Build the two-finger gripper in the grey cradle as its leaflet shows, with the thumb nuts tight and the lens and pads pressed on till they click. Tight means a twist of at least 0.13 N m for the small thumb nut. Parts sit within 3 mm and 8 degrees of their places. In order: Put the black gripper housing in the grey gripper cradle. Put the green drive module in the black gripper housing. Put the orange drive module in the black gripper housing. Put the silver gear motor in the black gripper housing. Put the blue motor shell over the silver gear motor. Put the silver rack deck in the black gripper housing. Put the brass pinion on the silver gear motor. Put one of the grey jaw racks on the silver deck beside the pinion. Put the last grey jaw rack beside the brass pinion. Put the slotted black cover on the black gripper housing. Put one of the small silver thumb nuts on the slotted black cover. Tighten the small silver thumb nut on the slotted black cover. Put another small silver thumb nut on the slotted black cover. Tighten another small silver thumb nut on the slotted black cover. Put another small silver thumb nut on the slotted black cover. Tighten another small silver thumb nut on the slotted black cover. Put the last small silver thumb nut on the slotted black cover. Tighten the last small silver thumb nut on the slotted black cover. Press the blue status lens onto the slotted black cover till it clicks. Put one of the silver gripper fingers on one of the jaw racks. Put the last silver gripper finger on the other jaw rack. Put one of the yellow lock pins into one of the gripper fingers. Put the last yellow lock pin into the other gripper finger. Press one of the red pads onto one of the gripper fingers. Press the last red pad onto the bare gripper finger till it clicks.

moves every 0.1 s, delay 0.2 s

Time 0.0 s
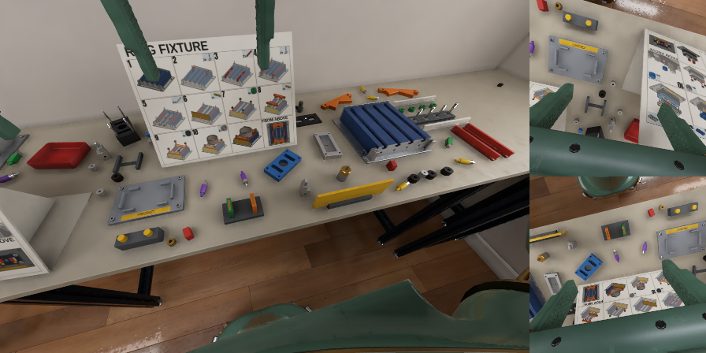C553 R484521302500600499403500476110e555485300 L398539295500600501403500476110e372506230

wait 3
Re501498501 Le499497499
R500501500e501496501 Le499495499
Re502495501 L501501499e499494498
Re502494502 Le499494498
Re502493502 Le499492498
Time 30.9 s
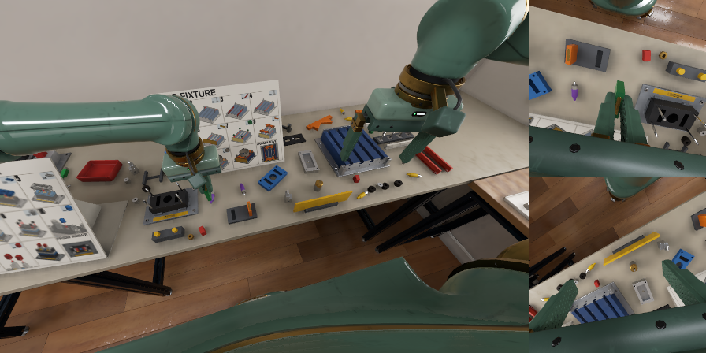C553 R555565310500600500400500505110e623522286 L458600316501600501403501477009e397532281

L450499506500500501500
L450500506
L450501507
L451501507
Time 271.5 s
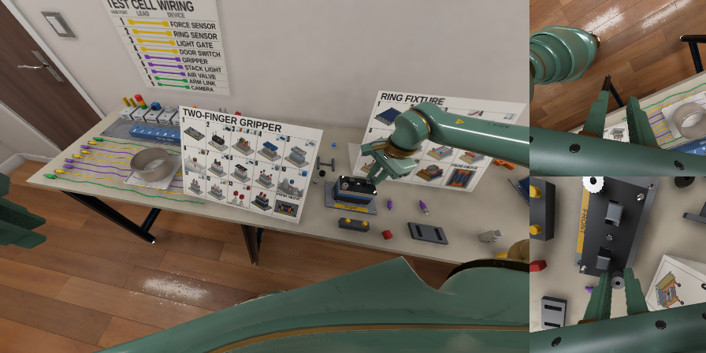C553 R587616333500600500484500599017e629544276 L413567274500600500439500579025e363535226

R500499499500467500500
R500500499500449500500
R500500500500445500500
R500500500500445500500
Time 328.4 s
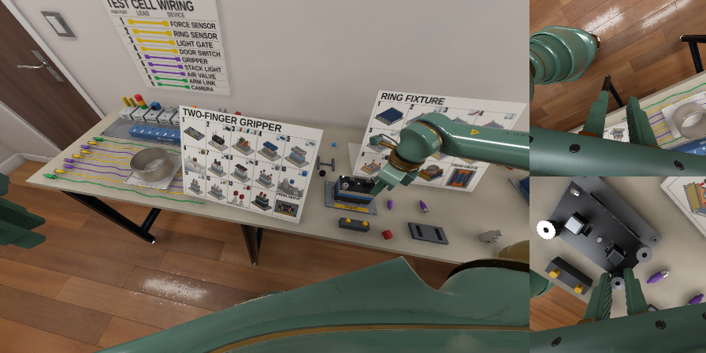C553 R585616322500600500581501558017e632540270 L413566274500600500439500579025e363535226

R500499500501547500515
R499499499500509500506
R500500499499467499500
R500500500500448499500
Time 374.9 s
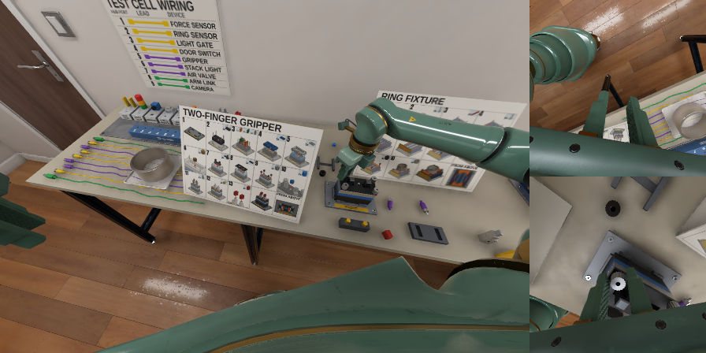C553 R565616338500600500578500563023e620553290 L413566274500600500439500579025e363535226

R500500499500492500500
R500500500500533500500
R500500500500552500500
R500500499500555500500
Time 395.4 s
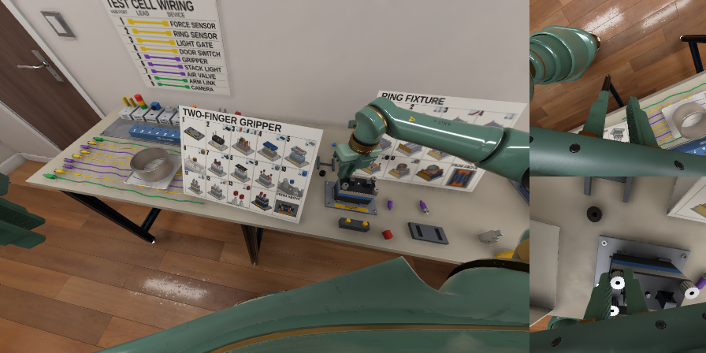C553 R565616338500600499600500509017e620554290 L413566274500600500439500579025e363535226

R500500500500467500500
R500500500500449500500
R500500499500445500500
R500499499500445500500
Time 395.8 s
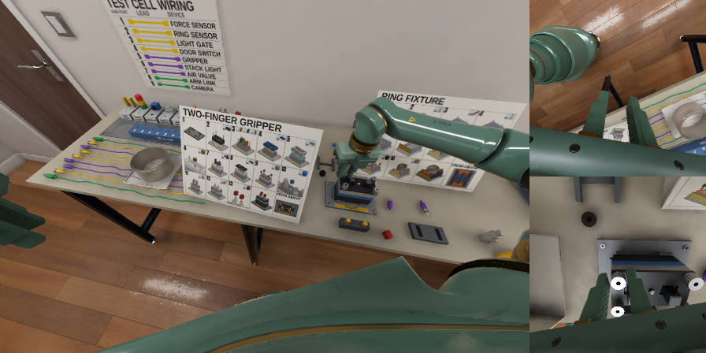C553 R565616338500600500599500515023e620554290 L413566274500600500439500579025e363535226

R500499499500445500500
R500500500500445500500
R500500500500452500490
R501500499500492500500
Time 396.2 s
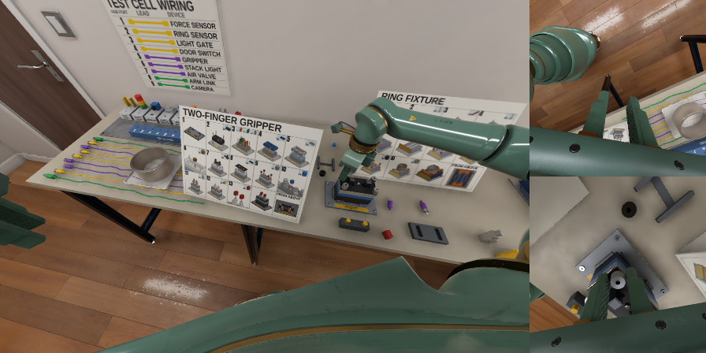C553 R565616338500600500555500584023e620552290 L413566274500600500439500579025e363535226

R500500499500533500500
R500500500500552500500
R500500499500556500500
R500500499500555500495
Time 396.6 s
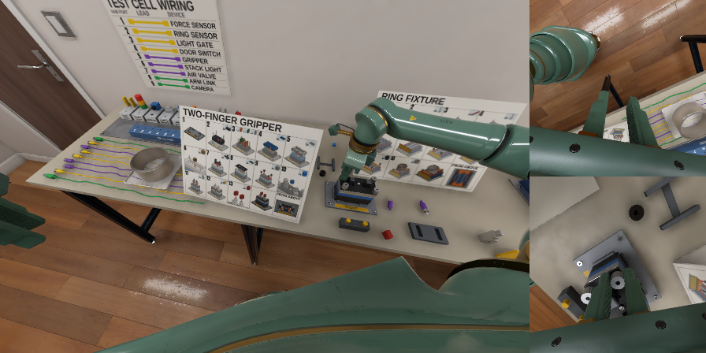C553 R565616338500600500559500580017e620551290 L413566274500600500439500579025e363535226

R500499499500555500500
R500499499500555500500
R500499499500547500515
R500499499500508500506
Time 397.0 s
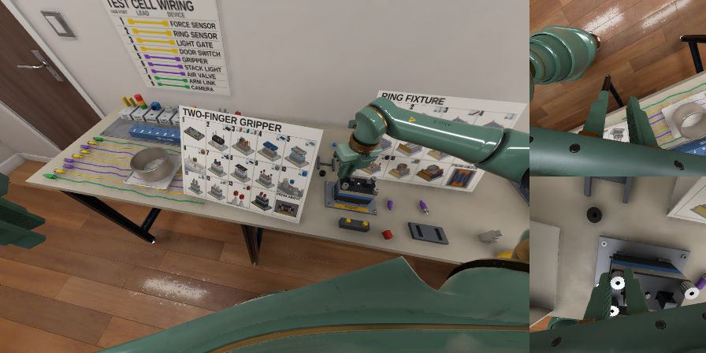C553 R565616338500600500600500509017e620554290 L413566274500600500439500579025e363535226

R500499499500467500500
R500500500500449500500
R500500500500445500500
R500500500500445500500
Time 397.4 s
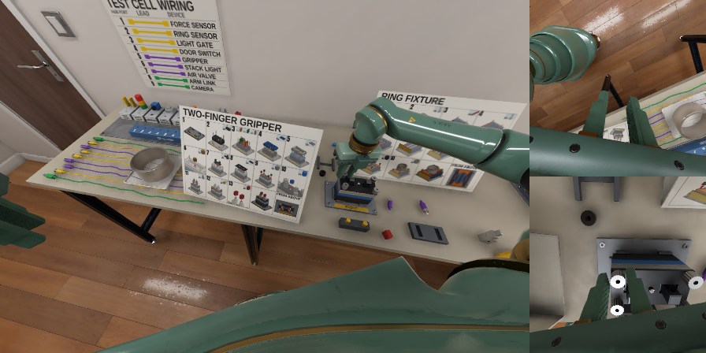C553 R565616338500600500599500515023e620554290 L413566274500600500439500579025e363535227

R500499500500445500500
R500499500500445500500
R500500499499448500500
R500500499499468500500
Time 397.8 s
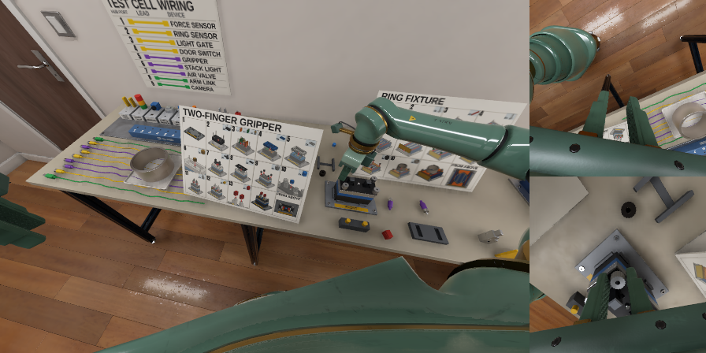C553 R565616338500600500555500583023e620552290 L413566274500600500439500579025e363535226

R500499500500489500500
hold
hold
R500500500500524500489
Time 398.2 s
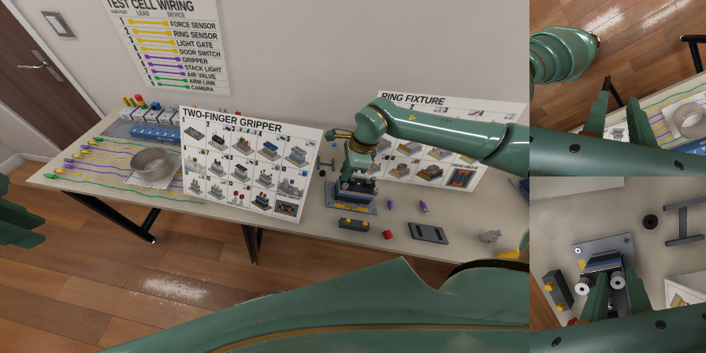C553 R565616338500600500519500598023e620551291 L413566274500600500439500579025e363535226

R500500500500547500500
R500500500501554500500
R500500500501555500500e500502499
R500500500500555500500
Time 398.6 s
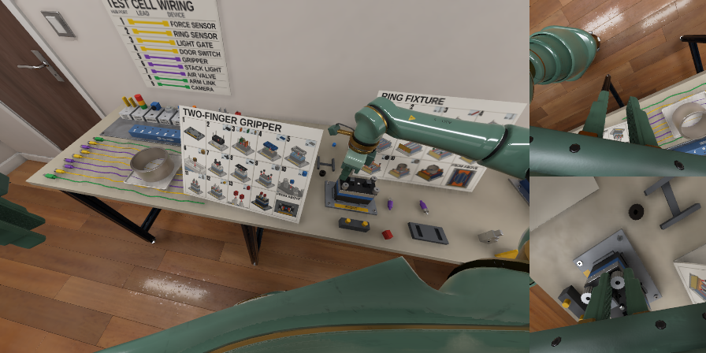C553 R565616338500600499560500580017e620552291 L413566274500600500439500579025e363535226

R500499499500555500494
R500499499501555500500
R500499500501547500515
R500499499500508500506
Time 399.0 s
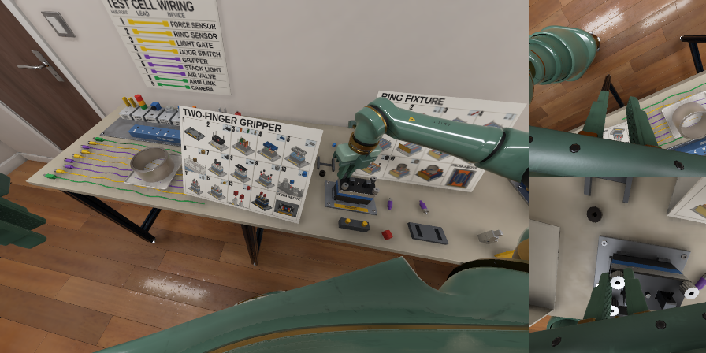C553 R565616338500600500600500509017e620554290 L413567274500600500439500579025e363535226

R500500499500467500500
R500500500500449500500
R500500500500445500500
R500499500500445500500
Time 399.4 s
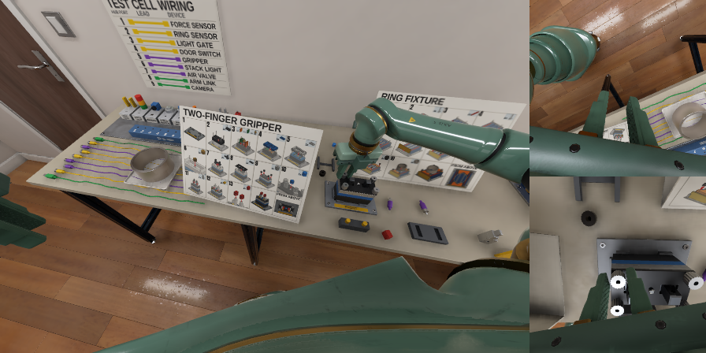C553 R565616338500600500599500515023e620554290 L413567274500600500439500579025e363535226

R500499499499445500500
R500500500499445500500
R500500500500453500489
R500499500500492500500
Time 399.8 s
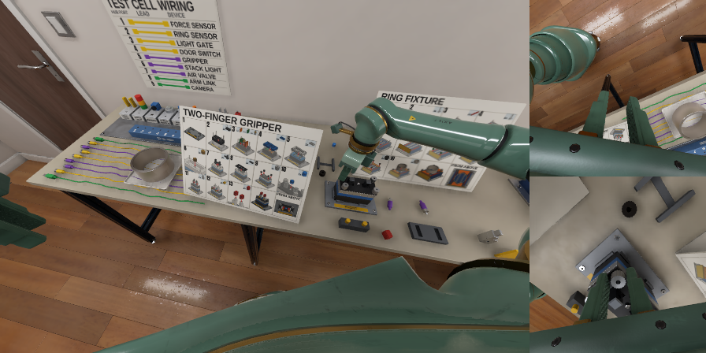C553 R565616338500600500555500584023e620552290 L413567274500600500439500579025e363535226

R500499500500533500500
R500499499501552500500
R500499499501555500494
R500499499500555500500
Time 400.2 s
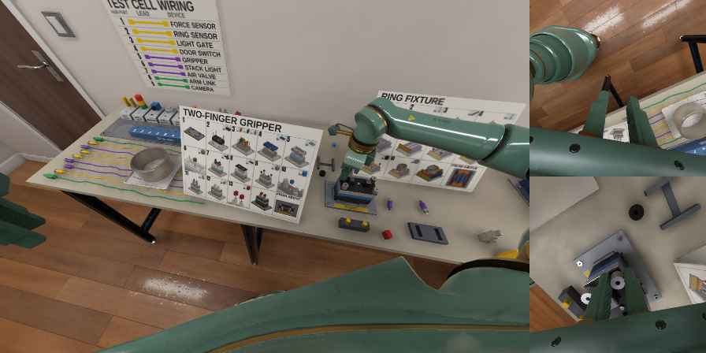C553 R565616338500600500560500580017e620552291 L413567274500600500439500579025e363535226

R500499499500555500500
R500499499500555500500
R500499499500547500514
R500499499500508500506
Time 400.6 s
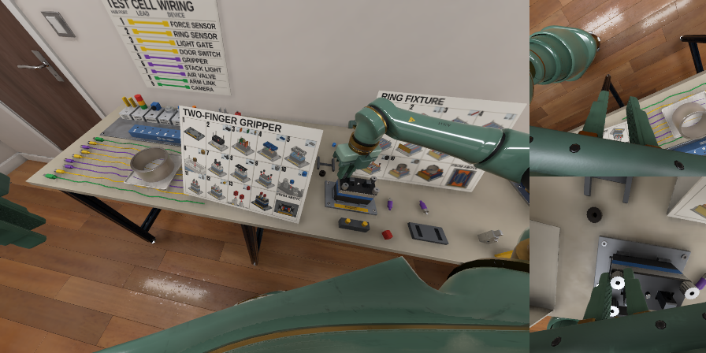C553 R565616338500600500600500509017e620554290 L413567274500600500439500579025e363535226

R500500499500467500500
R500500500500449500500
R500499500500445500500
R500499500500444500500
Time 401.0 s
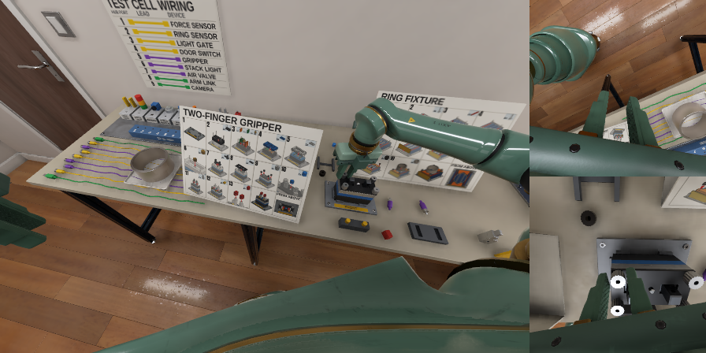C553 R565616338500600500599500515023e620555290 L413567274500600500439500579025e363535226

R500500500500445500500
R500500500500445500500
R500500499499453500489
R500499499499492500500
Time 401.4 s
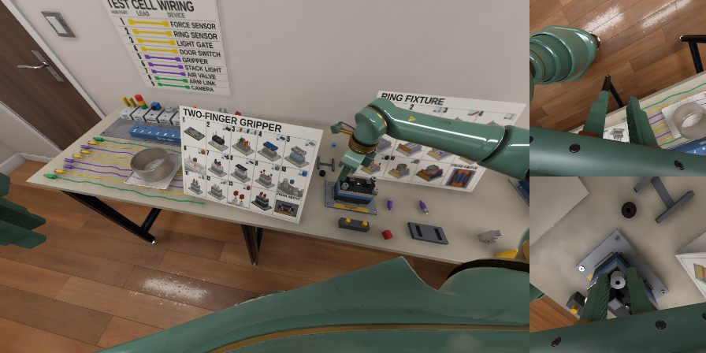C553 R565616338500600500555500584023e620552290 L413567274500600500439500579025e363535226

R500499500500533500500
R500499500501551500500
R500499500501555500500
R500499500500555500494
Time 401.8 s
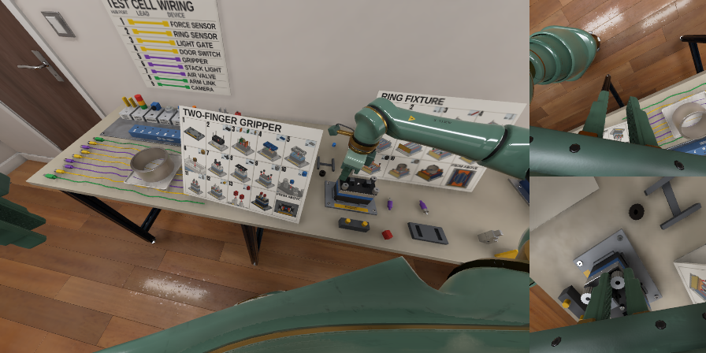C553 R565616338500600499560500580017e620552290 L413567274500600500439500579025e363535226

R500499500500555500500e500502500
R500499500501555500500
R500499500501547500515
R500499500500509500506
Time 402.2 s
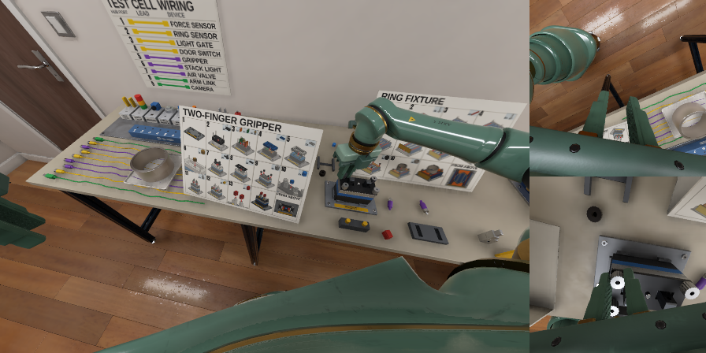C553 R565616338500600500600500509017e620554290 L413566274500600500439500579025e363535226

R500500499499467500500
R500500499500448500500
R500499500500445500500
R500499500500445500500
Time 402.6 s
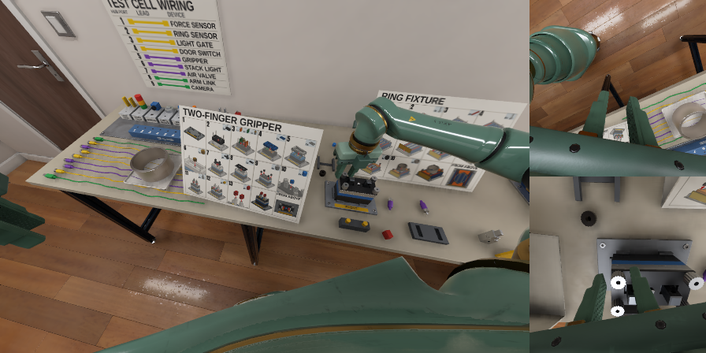C553 R565616338500600499600500505032e620554290 L413566274500600500439500579025e363535226

R500500499500445500500
R500500499500445500500
R500500500500449500500
R500499500500469500500
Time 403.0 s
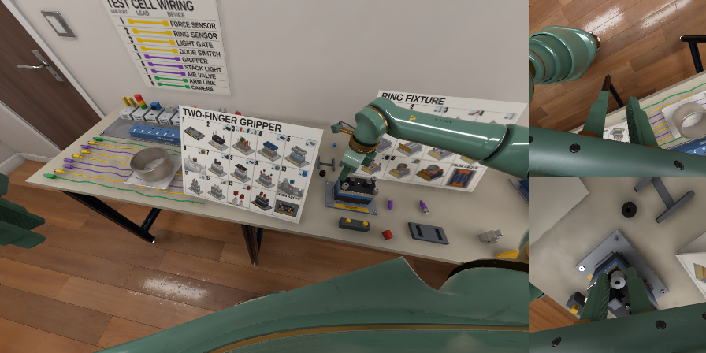C553 R565616337500600500555500584023e620551290 L413566274500600500439500579025e363535226

R500499500500489500500
hold
hold
R500500499500524500489
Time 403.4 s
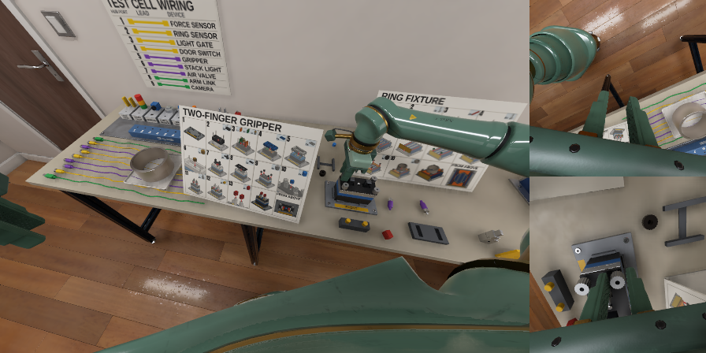C553 R565616338500600500519500598023e620550291 L413566274500600500439500579025e363535226

R500500499500547500500
R500500500500554500500
R500499500500555500500
R500499500500555500494
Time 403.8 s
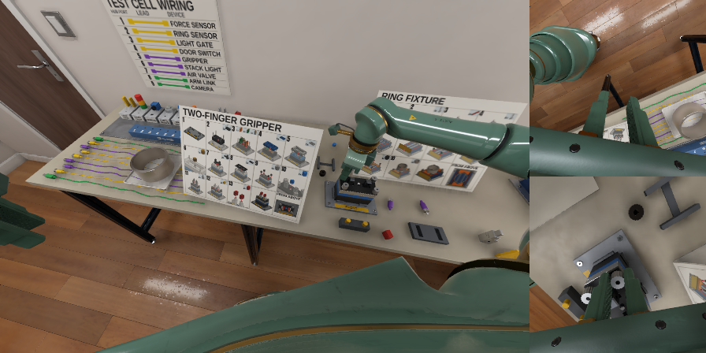C553 R565616338500600500560500580017e620551290 L413566274500600500439500579025e363535226

R500499499501555500500
R500499499501555500500
R500499499500547500515
R500499499500509500506
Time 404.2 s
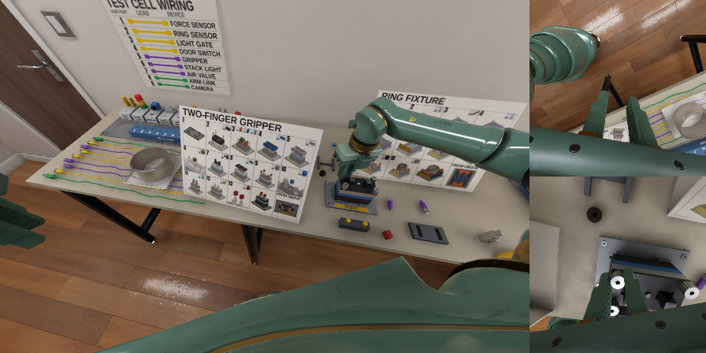C553 R565616337500600500600500509017e620554290 L413566274500600500439500579025e363535226

R500500500500486500500
hold
hold
hold
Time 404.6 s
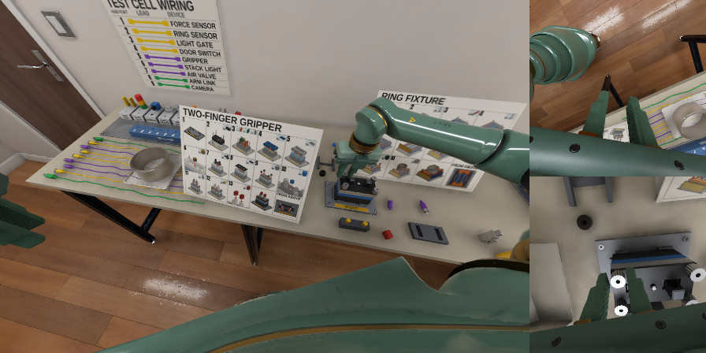C553 R565616337500600500600500494023e620554290 L413566274500600500439500579025e363535226

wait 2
R500499500500497500500
R500499500500480500500
R500500499500462500500
R500500499500455500500
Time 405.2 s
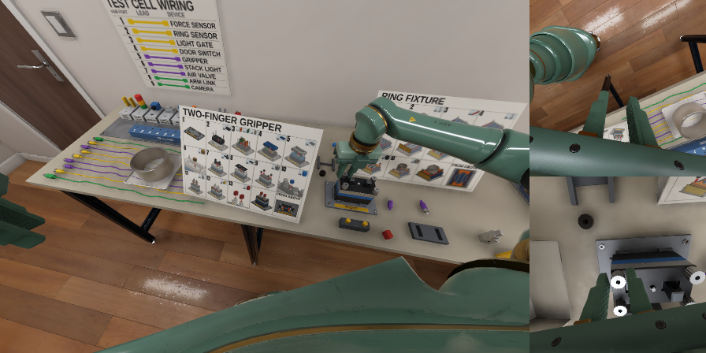C553 R565615338500600500600500501023e620554290 L413566274500600500439500579025e363535226

R500499500500454500500
R500500500500453500500
R500500499500453500500
R500500499500453500500
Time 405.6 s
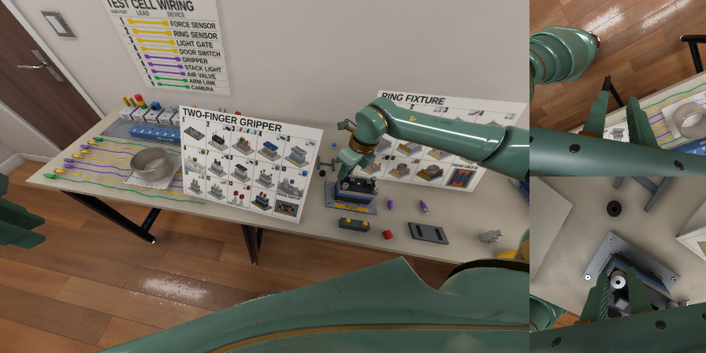C553 R565616338500600500577500563023e620553290 L413566274500600500439500579025e363535226

R500499500500456500500
R500499500500473500500
hold
hold
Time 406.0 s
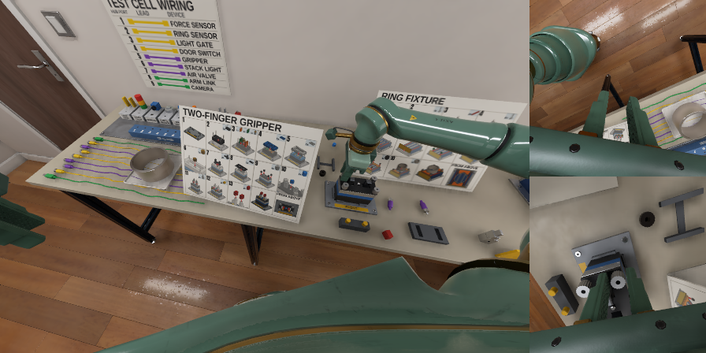C553 R565615338500600500522500598023e620551290 L413566274500600500439500579025e363535226

R501500500500500500477
hold
hold
hold
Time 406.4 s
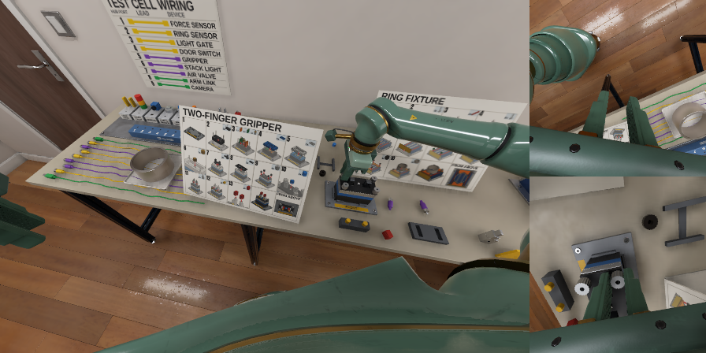C553 R565616338500600500519500598017e620551290 L413566274500600500439500579025e363535226

R500500500500502500500
R500500500500512500500
R500500500500522500500
R500500500500526500500
R500500500500526500500
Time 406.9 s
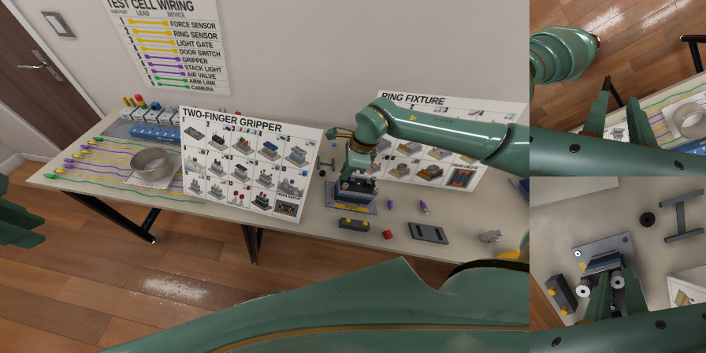C553 R565616338500600500530500595017e620551290 L413566274500600500439500579025e363535226

R500500500500526500500
R500500499500526500500
R500499500501526500500
R500499500501525500500
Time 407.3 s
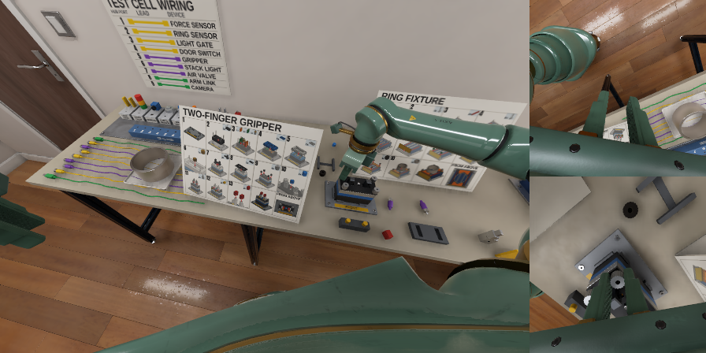C553 R565616338500600500565500576017e620552290 L413566274500600500439500579025e363535226

R500499499500516500500
hold
hold
hold
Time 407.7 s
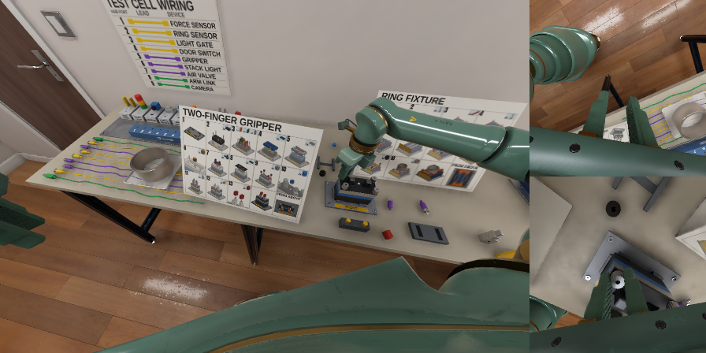C553 R565616337500600500584500555017e620553290 L413566274500600500439500579025e363535226

hold
R500500500500500500515
R500500500500500500506
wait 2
R500499499
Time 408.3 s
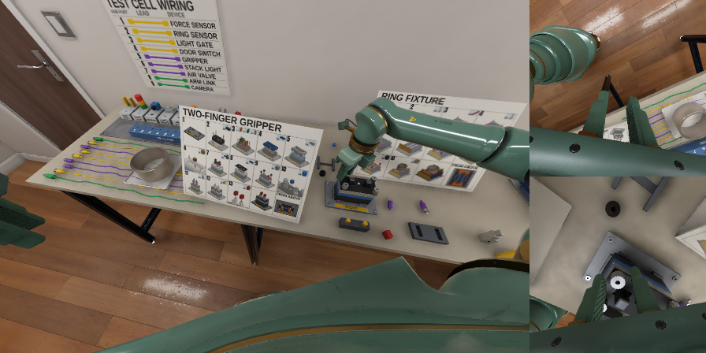C553 R565616338500600500584500554024e620553290 L413566274500600500439500579025e363535226

hold
hold
hold
R500500500500500500477
hold
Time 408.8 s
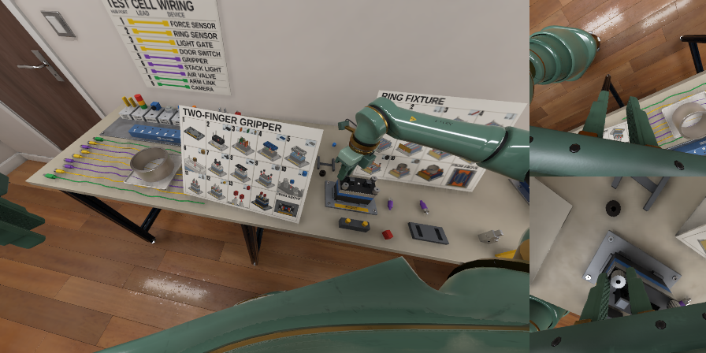C553 R565616337500600500584500554023e620553290 L413566274500600500439500579025e363535226

hold
hold
R500500500500504500500
R500500500500512500500
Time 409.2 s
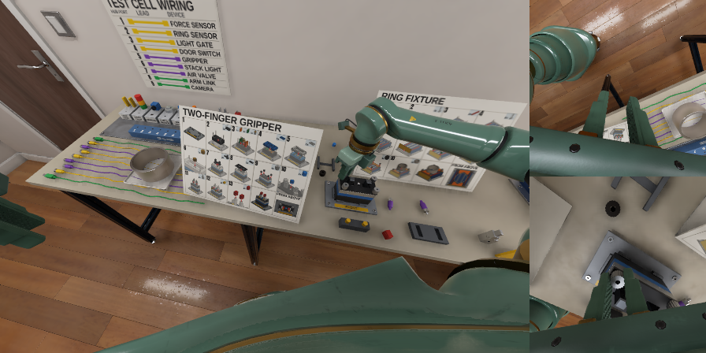C553 R565616338500600500584500554017e620553290 L413566274500600500439500579025e363535226

R500500499500518500500
R500500500500500500500
hold
hold
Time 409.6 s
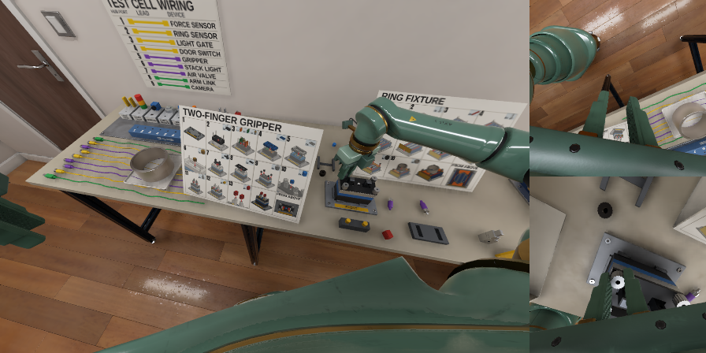C553 R565616338500600500591500541017e620553290 L413566274500600500439500579025e363535226

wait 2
R500500500500502500500
R500500500500511500500
R500500500500521500500
R500500499500525500500
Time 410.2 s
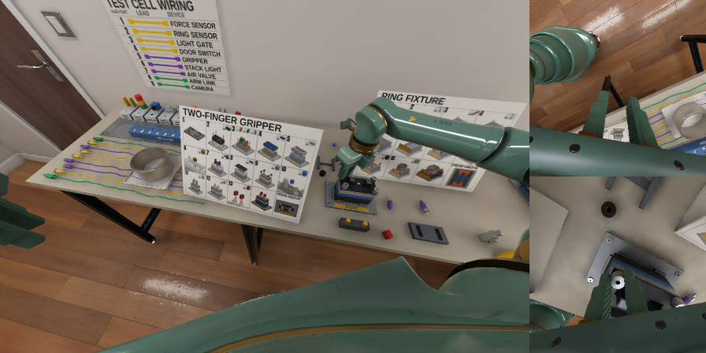C553 R565616338500600500588500547017e620553290 L413566274500600500439500579025e363535226

R500499499500526500500
R500499499500526500500
R500499500500526500500
R500500500501526500500
